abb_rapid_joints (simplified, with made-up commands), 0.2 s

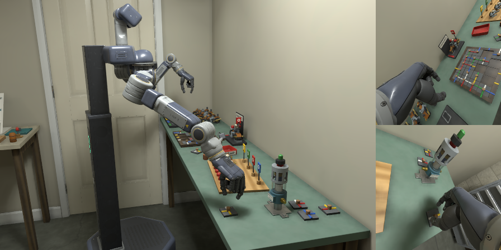R joints 107 84 -118 53 102 -30 -1, 218 -780 63, -4 3 -100, 58 -81 -5, 19, tips 15 23 124, 15 71 126, 6 43 74, -10 40 66, -21 39 60. L joints 47 55 -37 100 64 -103 -18, 488 230 274, 1 0 -100, -73 68 0, 19, tips 15 -23 125, 15 -71 126, 6 -43 74, -10 -40 66, -22 -39 59. Torso joints 611. Base. Camera -291 -1614 566, 38 89 -25, 92 -39 -2
T_ROB_R: MoveAbsJ [106.6,84.1,-117.9,52.9,102.0,-29.9,-0.5], v10, fine, tool0;
T_ROB_R: g_MoveTo 19.4;
T_ROB_R: Set_thumb [15.3,22.8,124.4];
T_ROB_R: Set_index [15.3,71.2,125.8];
T_ROB_R: Set_middle [6.1,43.2,73.8];
T_ROB_R: Set_ring [-9.7,40.3,66.1];
T_ROB_R: Set_little [-20.9,39.3,59.7];
T_ROB_L: MoveAbsJ [46.5,55.3,-37.4,100.4,64.3,-103.1,-17.6], v10, fine, tool0;
T_ROB_L: g_MoveTo 19.4;
T_ROB_L: Set_thumb [14.8,-22.9,124.8];
T_ROB_L: Set_index [15.2,-71.1,125.7];
T_ROB_L: Set_middle [6.5,-43.5,73.9];
T_ROB_L: Set_ring [-10.1,-39.9,65.9];
T_ROB_L: Set_little [-21.6,-38.9,59.2];
Set_torso [611.5];
Set_base [0.0,0.0,0.0];

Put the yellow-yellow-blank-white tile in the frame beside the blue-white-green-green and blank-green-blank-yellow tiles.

T_ROB_R: MoveAbsJ [106.6,84.6,-123.9,49.4,117.7,-24.7,-12.6], v150, fine, tool0;
T_ROB_R: g_MoveTo 19.6;
T_ROB_R: Set_thumb [15.5,22.9,124.4];
T_ROB_R: Set_index [15.2,71.0,125.7];
T_ROB_R: Set_middle [6.2,43.6,73.5];
T_ROB_R: Set_ring [-9.8,40.6,65.3];
T_ROB_R: Set_little [-20.6,39.3,59.8];
T_ROB_L: MoveAbsJ [49.3,56.5,-36.2,95.8,64.4,-102.9,-22.0], v300, fine, tool0;
T_ROB_L: Set_thumb [14.7,-23.1,124.8];
T_ROB_L: Set_index [15.1,-71.2,125.6];
T_ROB_L: Set_middle [6.4,-43.7,73.2];
T_ROB_L: Set_ring [-10.2,-40.1,65.6];
T_ROB_L: Set_little [-21.3,-38.9,58.9];
Set_torso [612.4];
